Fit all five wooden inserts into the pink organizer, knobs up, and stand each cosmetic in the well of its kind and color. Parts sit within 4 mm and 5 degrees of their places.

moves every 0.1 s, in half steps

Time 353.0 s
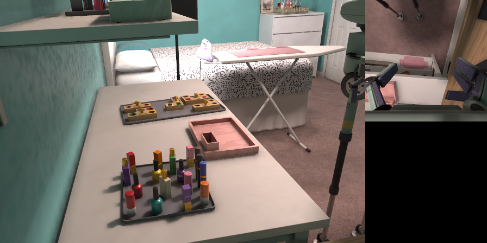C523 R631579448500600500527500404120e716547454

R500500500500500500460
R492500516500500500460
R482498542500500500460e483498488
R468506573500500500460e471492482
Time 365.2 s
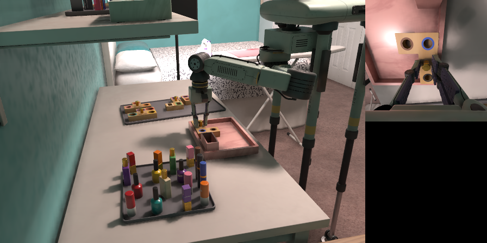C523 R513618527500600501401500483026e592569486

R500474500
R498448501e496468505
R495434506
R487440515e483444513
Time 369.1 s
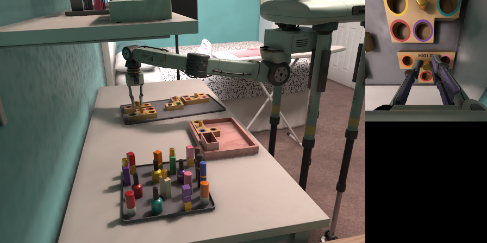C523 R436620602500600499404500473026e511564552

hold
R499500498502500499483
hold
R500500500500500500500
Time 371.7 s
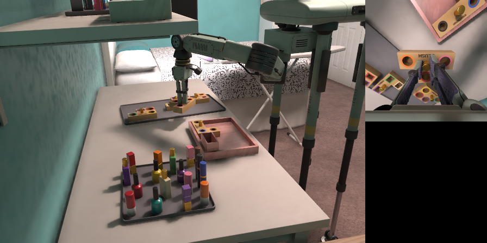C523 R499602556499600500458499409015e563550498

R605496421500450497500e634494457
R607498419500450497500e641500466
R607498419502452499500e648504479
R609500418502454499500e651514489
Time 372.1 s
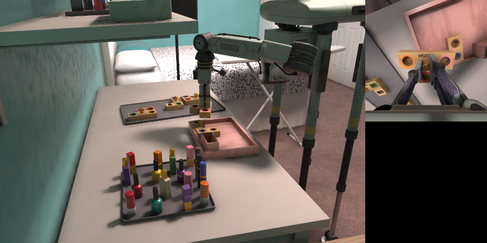C523 R521601540499600500492500400015e593550491

R605504421500458497500e647518500
R601522424500464497500e640526510
R591536432499472498500e634520523
R572538446499482498500e605516525
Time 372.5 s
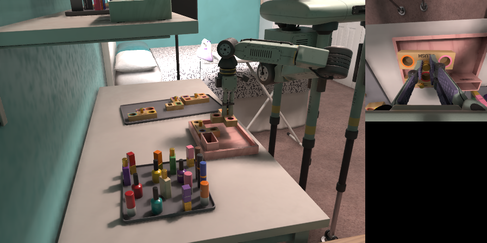C523 R541607525500600500515500401015e622554493

R552528462499490498500
R524514482
R508504494
hold
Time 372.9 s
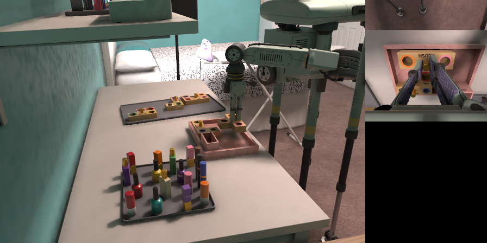C523 R546609522500600500517500402015e632557496

R500498500
hold
R500502500500498500500
R500504500
R500508500
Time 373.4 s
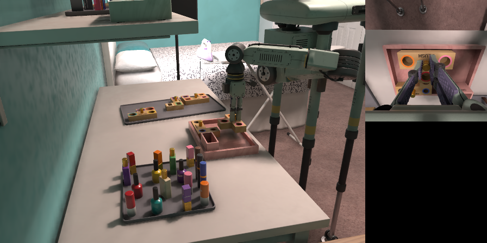C523 R546610522500600500518500402015e632557496

R498510501
R498510501
R500510500
R502512499
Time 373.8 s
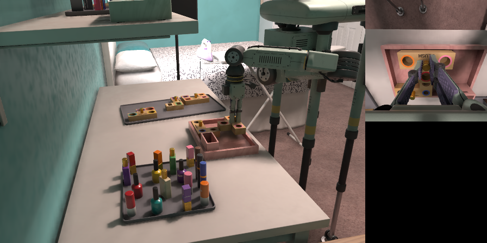C523 R546612522500600500518500402015e631558495

R500512500
R500512500
R500510500
R500510500
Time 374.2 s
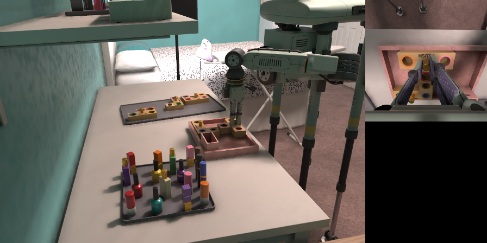C523 R546615522500600500518500402015e632559495

R500510500
R500512500
R500512500
R500508500
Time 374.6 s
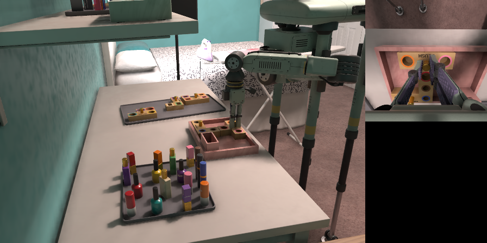C523 R546617522500600500518500402015e632561495

hold
hold
R500500500500500500511
hold
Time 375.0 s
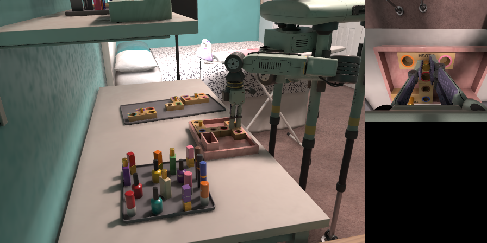C523 R546618522500600500518500402016e632561494

hold
hold
hold
hold
R500474500
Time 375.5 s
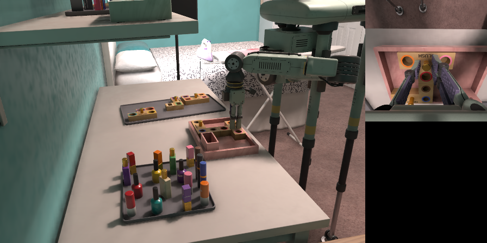C523 R546618522500600500518500402026e632561494

R498446501e503470508
R495434506
R489442519
R473466544
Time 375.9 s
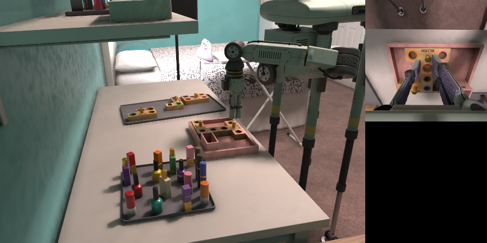C523 R545606523500600500518500402026e630555496

R456488570e427462488
R442502591e394470481
R433506603501502502500e364490479
R432510608501504502500e351500484
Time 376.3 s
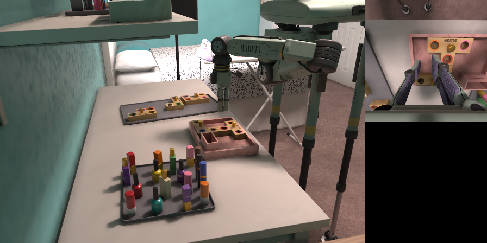C523 R533605540500600499518499402026e609549492

R431510610e342506496
R431510610501504502500e346498513
R429510614503504500500e340510525
R431508610e348510539
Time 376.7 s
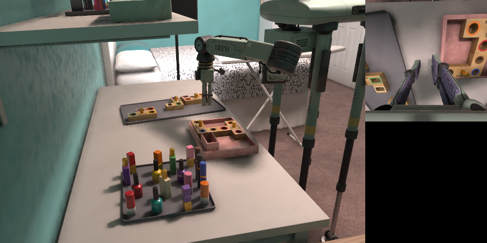C523 R519607563500600500515499401026e576549494

R431508610501504502500e356510553
R429508611e361520562
R429510611501504502500
R429510608
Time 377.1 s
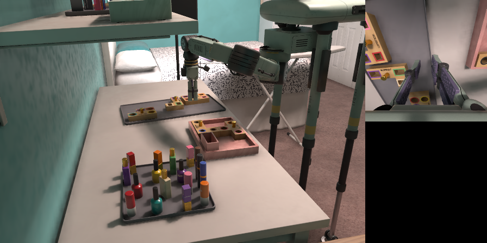C523 R504608586501600500513500401026e546552507

R431510607501502502500
R431512607501502502500
R436514600501504502500e427502589
R450512576
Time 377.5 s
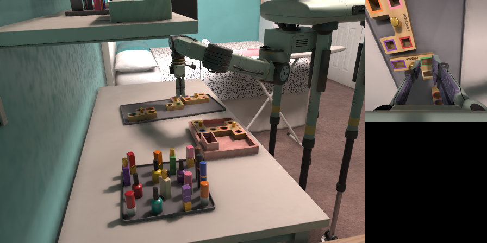C523 R490611608501600500511500401026e527552526

R465510553
R480508526
hold
hold
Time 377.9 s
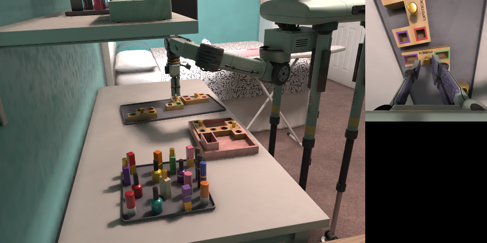C523 R485612615501600500510500401026e522553533

hold
hold
R500518500
R500534500
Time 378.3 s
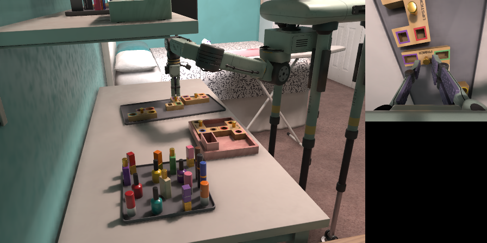C523 R485613615500600500510500401026e522554532

R500538500
R500528500
R500516500
hold
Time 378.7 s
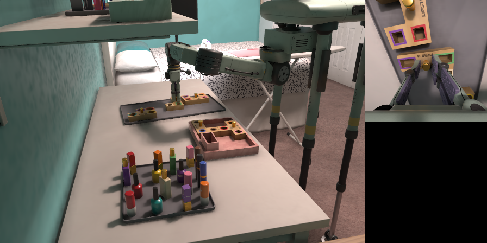C523 R485620615500600500510500401026e521557532

hold
hold
R500500500500500500482
hold
hold
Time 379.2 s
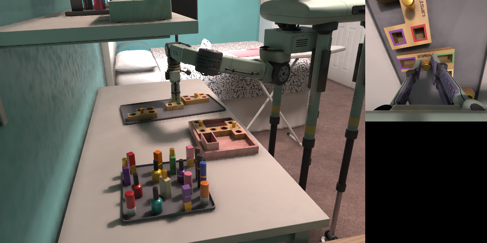C523 R485620615500600500510500401019e521557532

hold
hold
hold
hold
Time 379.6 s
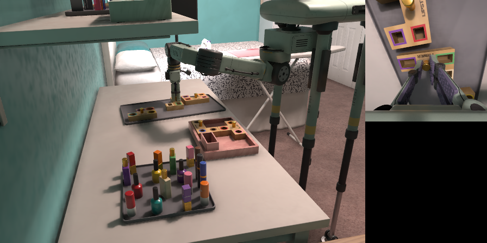C523 R485620615500600500510500401015e521557532

hold
hold
hold
R502474496e507480499
R504452489500498500500
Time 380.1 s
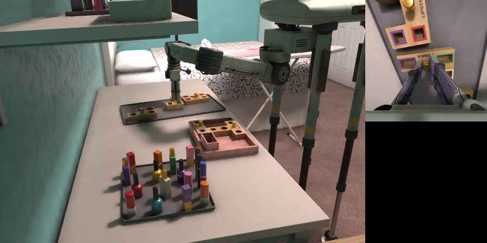C523 R485616614500600500510500401015e522556532

R511448471498494501500
R520462447500488500500
R529474414500476500500e557482430
R539480391500464500500e580482410
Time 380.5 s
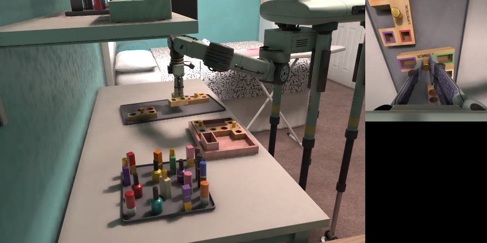C523 R490609601499600500523500403015e530551523

R545484382500454500500e593482410
R546484380499448498500e594504412
R545484382500446497500e591524419
R544484377500442497500
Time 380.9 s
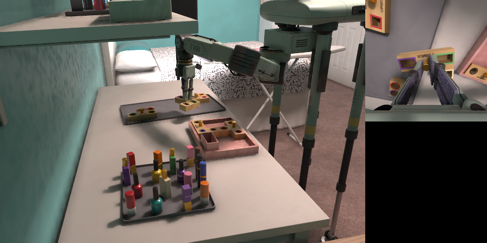C523 R500606576499600501557501418015e550552504

R544484377499440498500
R546484376499438498500
R547484378499438498500e623492460
R546486376499440498500e624492470
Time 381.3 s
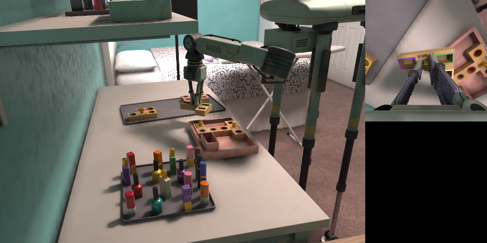C523 R510602550499600500587501450015e575552493

R545488379499442498500e618496479
R544490380499444498500e607502488
R544492380499448498500e602504494
R543496383499454498500e596506499
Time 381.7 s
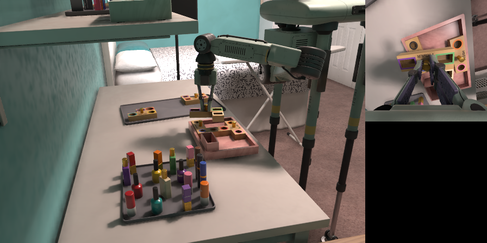C523 R519601525500600500599500487015e599553490

R537516398500464500500e581500506
R530536418499472498500e562504505
R522544437497482500500e542512502
R515536458e527518499
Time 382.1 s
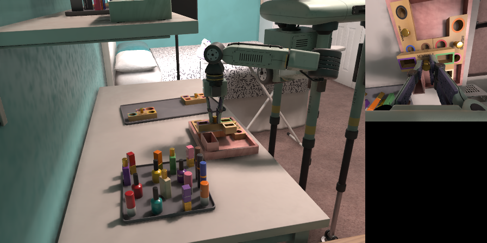C523 R526608509500600500600500505015e613555491

R507522477500498500500
hold
hold
hold
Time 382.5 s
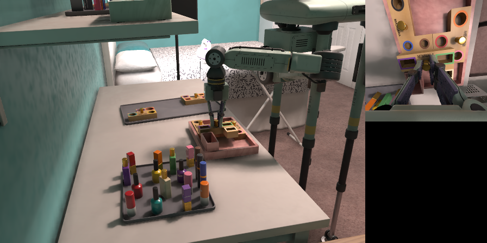C523 R526609508500600500600500505015e615556490

hold
hold
R502500496
R503502490
R503502488
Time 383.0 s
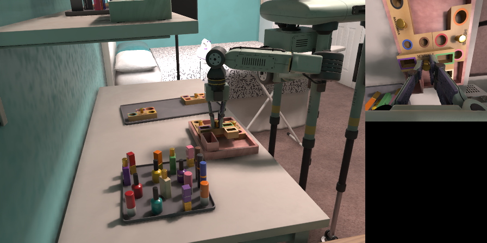C523 R527610506500600500600500505015e615557490

R501504492
R499508496
R500512500
R500512500
